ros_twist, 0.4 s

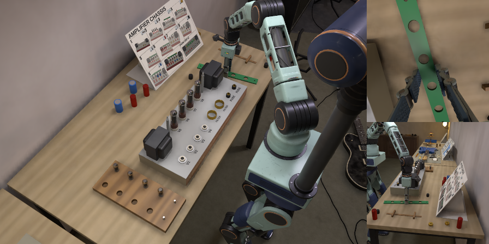R 443 -422 842, 0 0 -100, 14 -99 0, 33. Base. Camera -18 771 2040, 32 -53 -79, -86 -51 0

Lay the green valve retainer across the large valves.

twist: {linear: {x: 0.000, y: 0.005, z: 0.043}, angular: {x: 0.00, y: 0.00, z: 0.02}}
gripper: {position: 0.022}
cmd_vel: {linear: {x: 0.000, y: 0.000}, angular: {z: 0.000}}
